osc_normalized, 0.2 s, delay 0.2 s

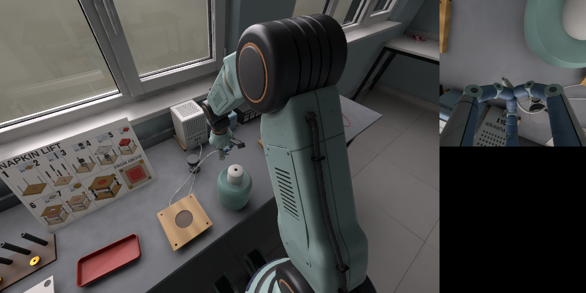R 441 -132 136, 3 -15 -99, 18 97 -14, 2, tips 0 -6 131, 9 4 133, -9 3 133. Base. Camera 41 165 720, 56 -39 -74, -57 -82 0

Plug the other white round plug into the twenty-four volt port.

[0.046, -0.196, -0.077, -0.095, -0.136, 0.152, 1.00, 0.000, 0.000, 0.000, 0.000, 0.000, 0.000, 0.000, 0.000, 0.000, 0.000, 0.000, 0.000]
